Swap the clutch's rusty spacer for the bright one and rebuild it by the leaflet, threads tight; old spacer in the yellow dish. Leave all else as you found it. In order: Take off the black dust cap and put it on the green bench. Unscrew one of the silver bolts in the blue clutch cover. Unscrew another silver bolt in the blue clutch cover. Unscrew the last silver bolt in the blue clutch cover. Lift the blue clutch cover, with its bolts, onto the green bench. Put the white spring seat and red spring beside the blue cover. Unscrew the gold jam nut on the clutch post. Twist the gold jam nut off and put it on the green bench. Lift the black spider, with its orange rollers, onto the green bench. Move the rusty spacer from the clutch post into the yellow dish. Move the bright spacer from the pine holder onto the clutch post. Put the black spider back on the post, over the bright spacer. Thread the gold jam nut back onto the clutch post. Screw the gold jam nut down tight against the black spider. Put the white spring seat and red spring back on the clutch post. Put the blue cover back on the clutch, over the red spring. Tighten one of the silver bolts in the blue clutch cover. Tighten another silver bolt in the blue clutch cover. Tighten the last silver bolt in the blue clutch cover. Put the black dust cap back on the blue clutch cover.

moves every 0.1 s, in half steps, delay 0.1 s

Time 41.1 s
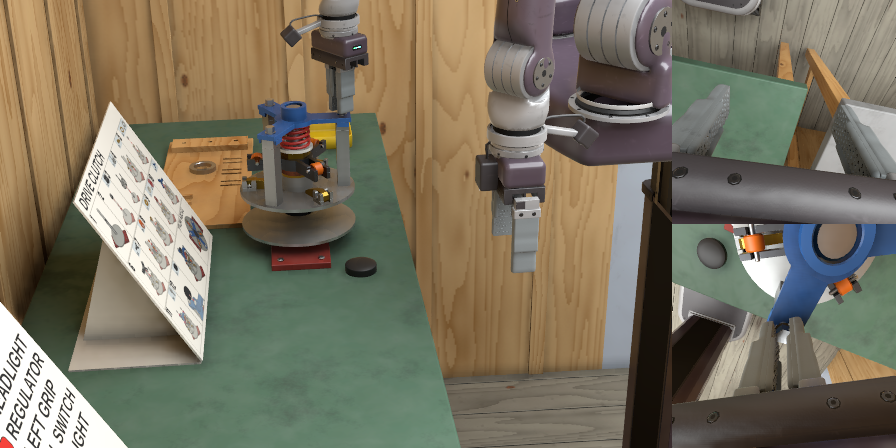C524 R496656701500600500439500579012e531539698 L550655560500600500510500400094e561530572

R504498502500474500500
R504498502500428500500
R504498502500394500500
R504498502500384500500
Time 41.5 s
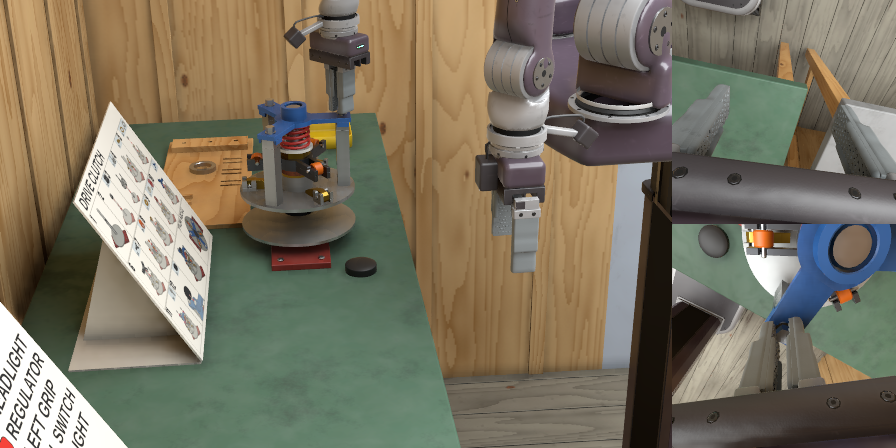C524 R496656701500600500421500562012e531539698 L550655560500600500510500400094e561530572

R504498502500382500500
R502498501500382500500
R502498501500382500500
R502498501500382500500
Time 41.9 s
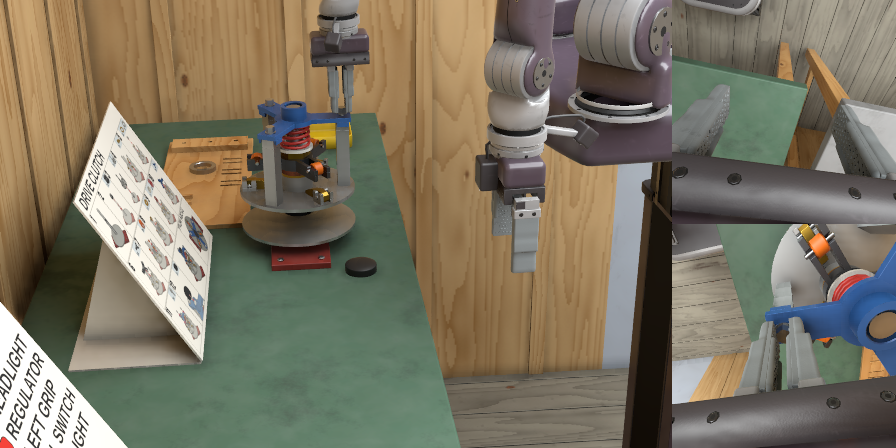C524 R496656701500600500402500480012e531539698 L550655560500600500510500400094e561530572

R502498501500382500500
R502498501498382499500
R502498501498382499500
R502498501500384500500
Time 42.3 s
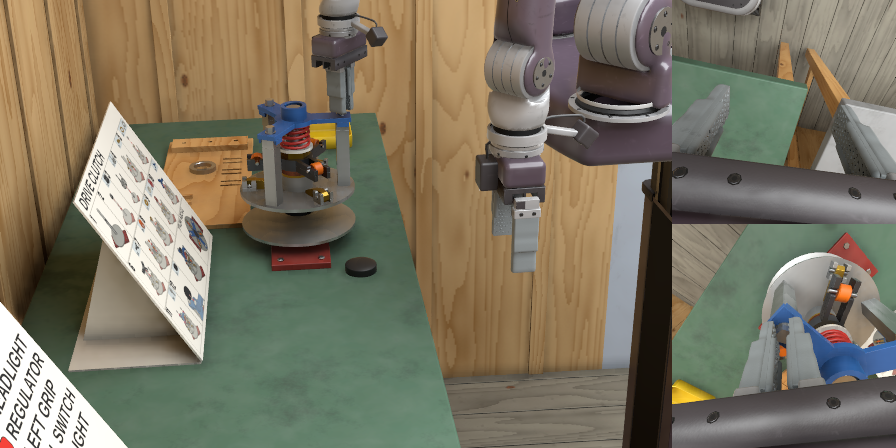C524 R496656701500600500462500407012e531539698 L550655560500600500510500400094e561530572

R502498501500382500500
R502498501500382500500
R502498501499382502500
R502498501498382499500
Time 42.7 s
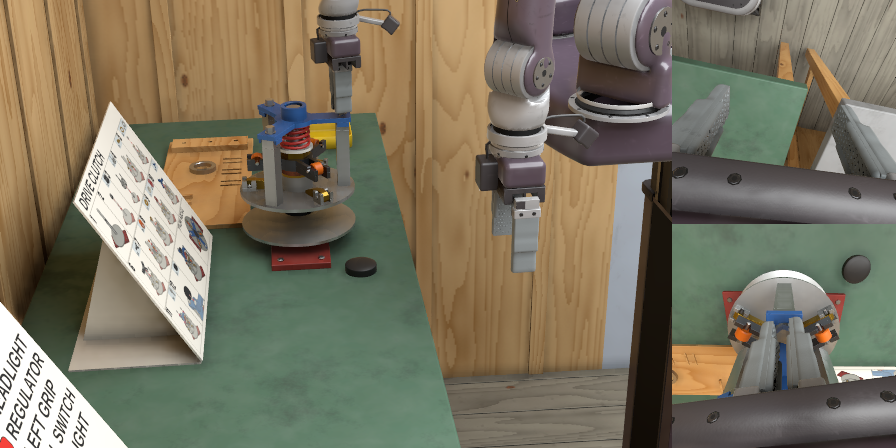C524 R496656701500600500547500411012e531539698 L550655560500600500510500400094e561530572

R502498501500382500500
R502498501499382502500
R502498501499382502500
R502498501500384500500
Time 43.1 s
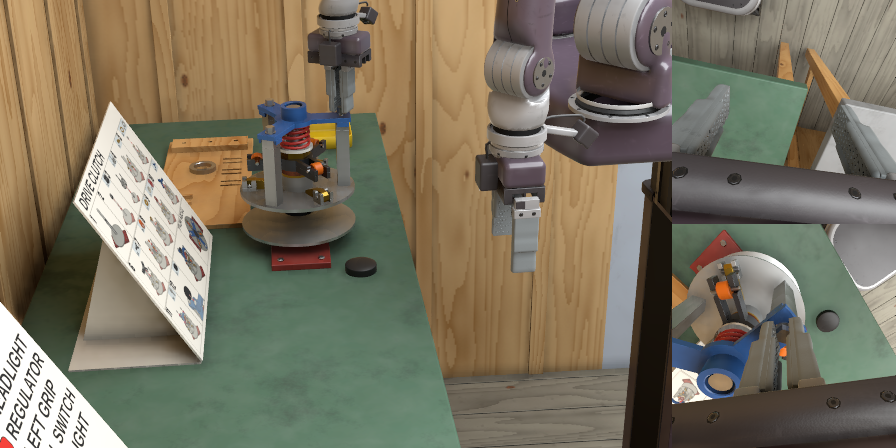C524 R496656701500600500595500469012e531539698 L550655560500600500510500400094e561530572

R502498501500382500500
R503498499500382500500
R503498499500382500500
R502498501498382499500
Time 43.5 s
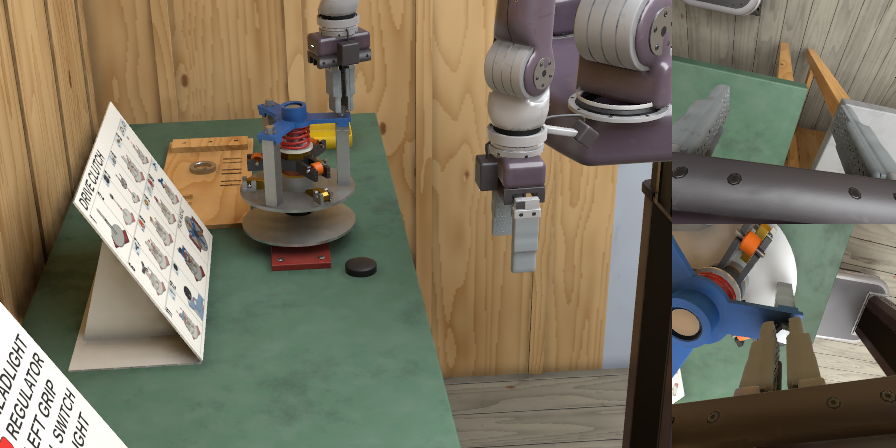C524 R496656701500600501585500553012e531539698 L550655560500600500510500400094e561530572

R504498502498408499500
R504498502499456502500
hold
R502498501500500500500
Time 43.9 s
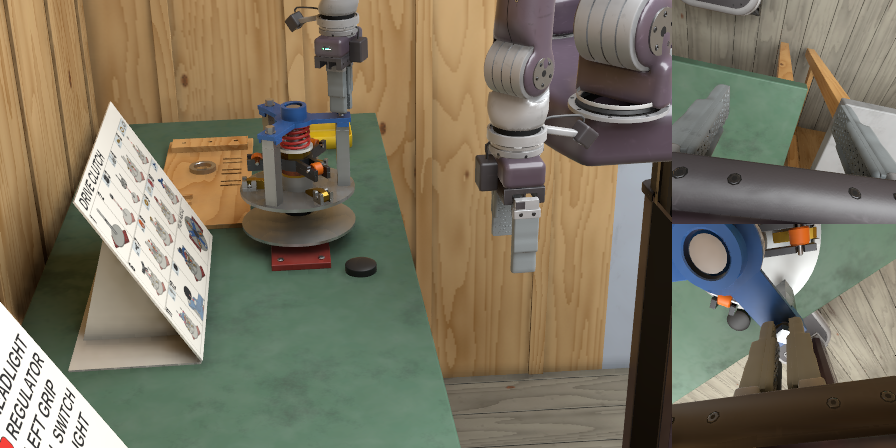C524 R496656701500600500538500593012e532539698 L550655560500600500510500400094e561530572

hold
hold
R502498501500500500511
hold
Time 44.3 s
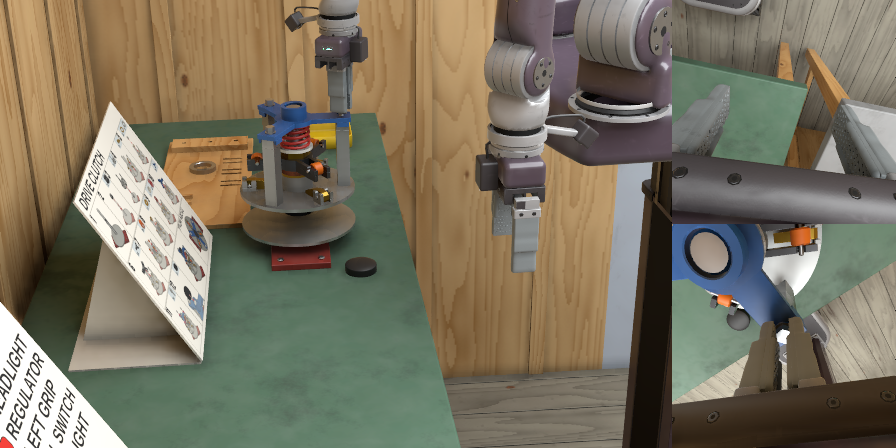C524 R496656701500600500537500593012e531539698 L550655560500600500510500400094e561530572

hold
hold
R504500500500526500500
R504500500500572500500
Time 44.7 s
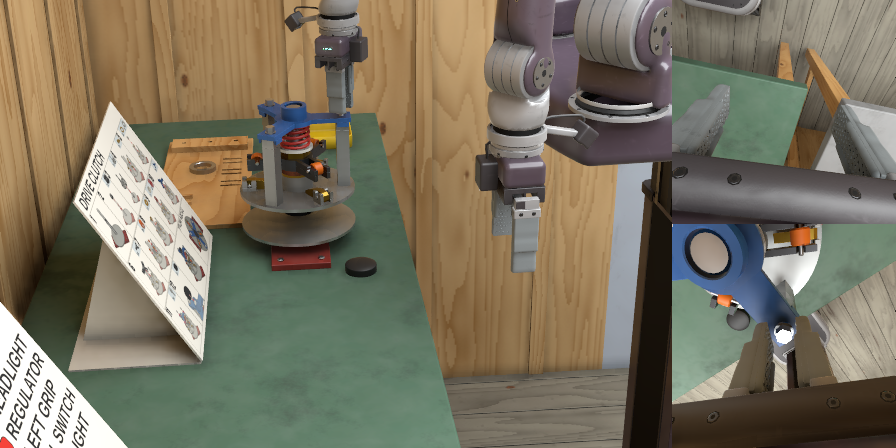C524 R496656701500600500537500593023e531539698 L550655560500600500510500400094e561530572

R502498501500606500500
R502498501500616500500
R502498501500616500500
R502498501500616500500
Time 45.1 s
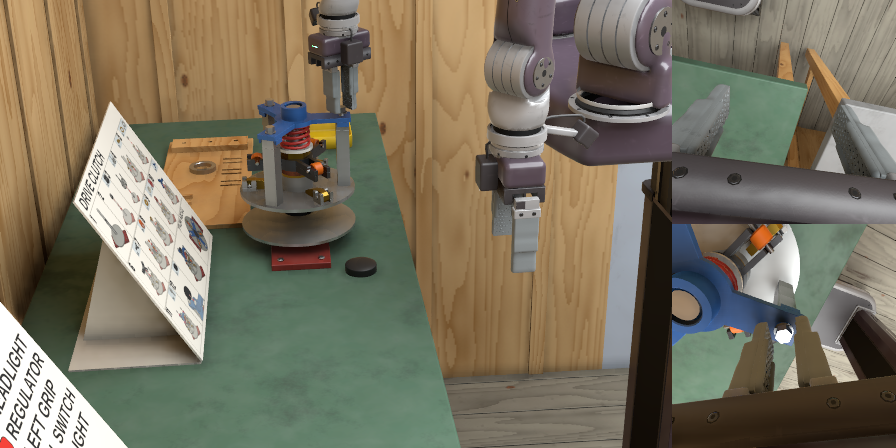C524 R496656701500600500587500549023e531539698 L550655560500600500510500400094e561530572

R502498501500618500500
R502498501501618498500
R502498501501618498500
R502500501502616501500
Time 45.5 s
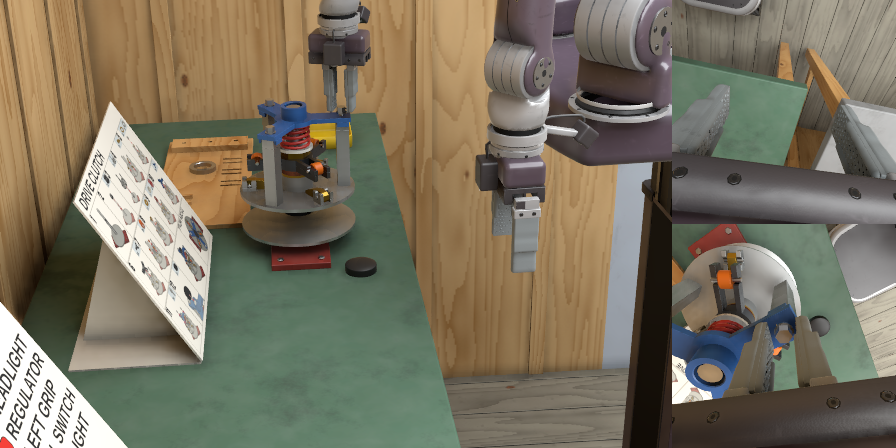C524 R496656701500600500594500465023e531539698 L550655560500600500510500400094e561530572

R503500499502616501500
R503498499500618500500
R502498501500618500500
R502498501500618500500
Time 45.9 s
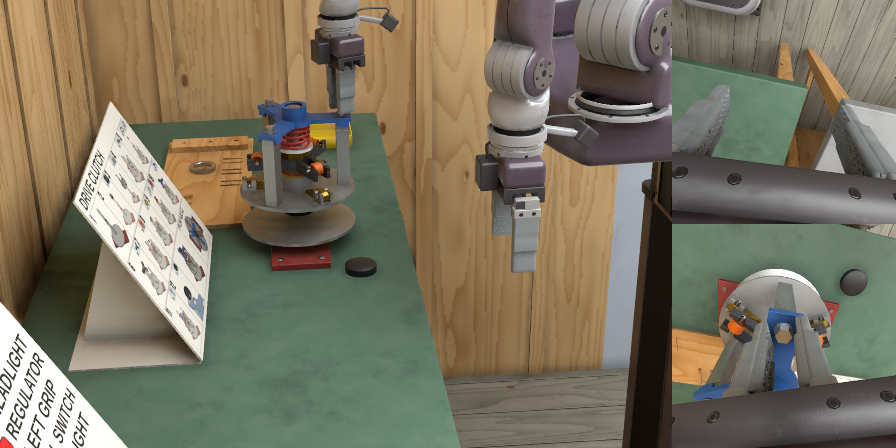C524 R496656701500600500523500403023e532539698 L550655560500600500510500400094e561530572

R502498501500618500500
R502498501500618500500
R502500501500616500500
R502500501500616500500
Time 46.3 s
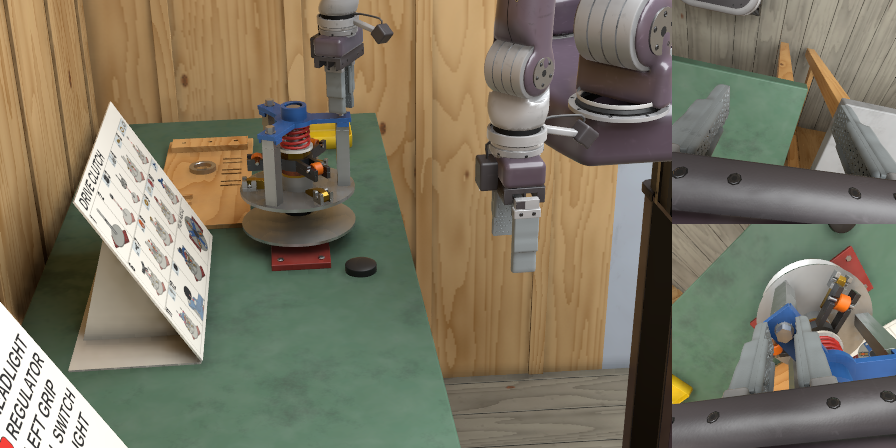C524 R496656701500600500440500420023e531539698 L550655560500600500510500400094e561530572

R502498501500618500500
R502498501502618501500
R502498501502618501500
R503498499500618500500
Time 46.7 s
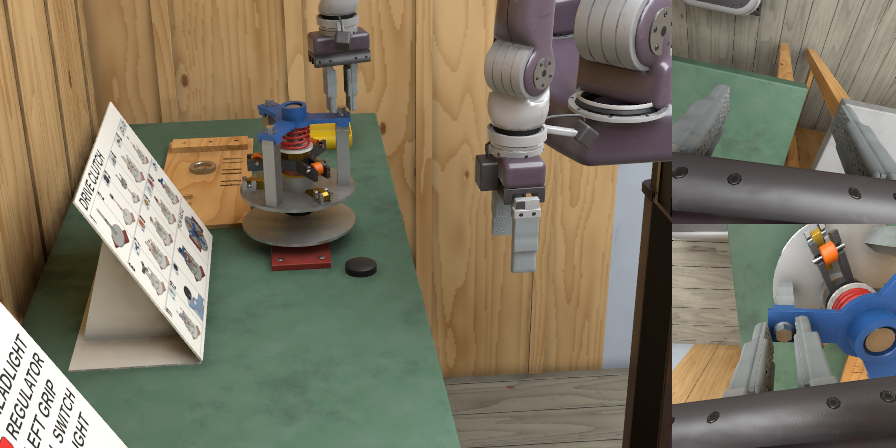C524 R496656702500600500400500494023e531539698 L550655560500600500510500400094e561530572

R503498499500618500500
R502498501502618501500
R502498501502592501500
R502498501500546500500
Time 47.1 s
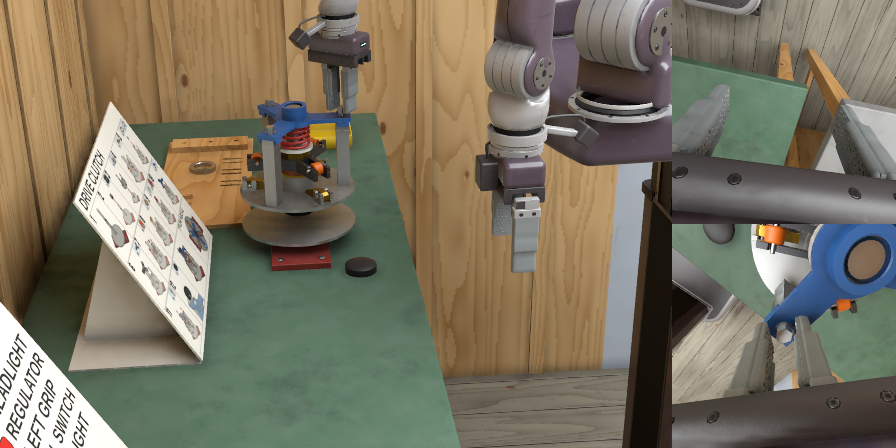C524 R496656701500600500424500565023e531539698 L550655560500600500510500400094e561530572

R502500501500512500477
hold
hold
hold
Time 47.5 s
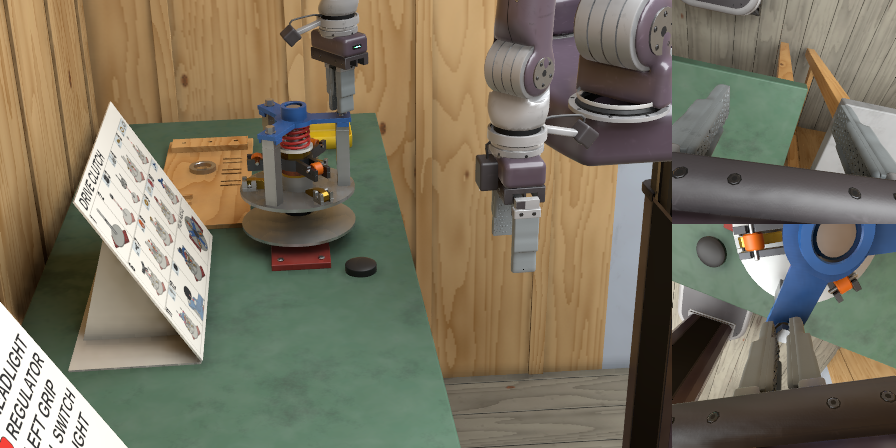C524 R496656701500600500439500579012e531539698 L550655560500600500510500400094e561530572

R502498501499474502500
R502498501499432502500
R502498501500400500500
R502498501500390500500
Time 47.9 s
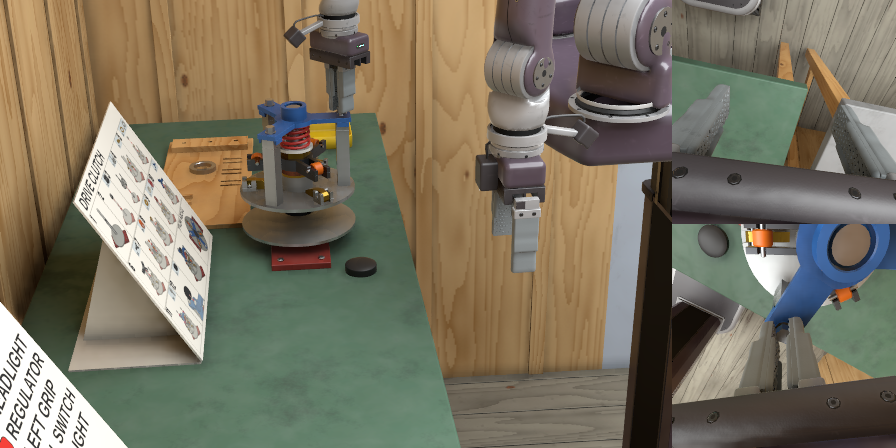C524 R496656701500600500422500563012e532539698 L550655560500600500510500400094e561530572

R502498501500390500500
R503498499500388500500
R503498499498388499500
R503498499498388499500
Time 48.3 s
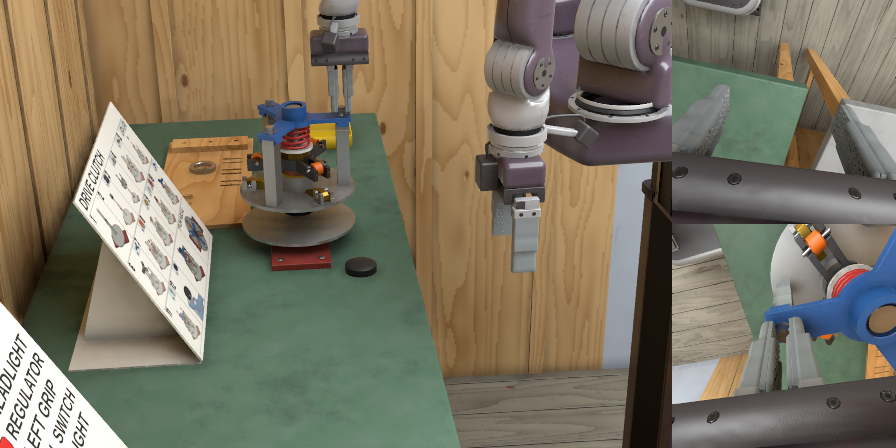C524 R496656701500600501401500486012e532539698 L550655560500600500510500400094e561530572

R502498501498390499500
R502498501500390500500
R502498501500388500500
R502498501500388500500
